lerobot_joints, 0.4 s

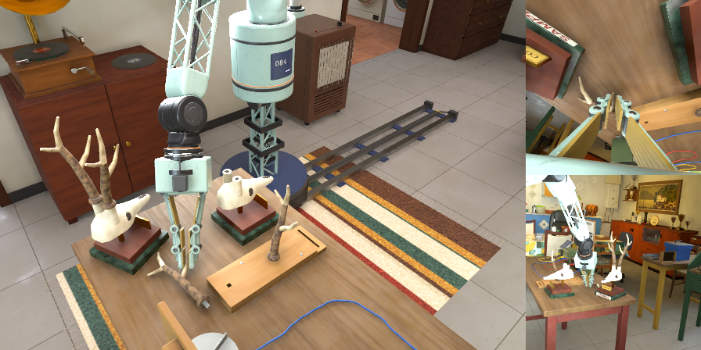R joints 51 69 72 33 11 136, 764 -847 35, 39 -31 -86, 62 79 0, 11. Torso joints 244. Camera 1366 -1094 746, -63 50 -60, 63 78 -1
{"j1.pos": 51.0, "j2.pos": 68.8, "j3.pos": 72.0, "j4.pos": 33.4, "j5.pos": 11.4, "j6.pos": 135.9, "grip.pos": 6, "t1.pos": 243.8}

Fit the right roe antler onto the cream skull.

{"j1.pos": 51.0, "j2.pos": 66.7, "j3.pos": 72.6, "j4.pos": 29.2, "j5.pos": 12.8, "j6.pos": 140.2, "grip.pos": 0, "t1.pos": 244.0}
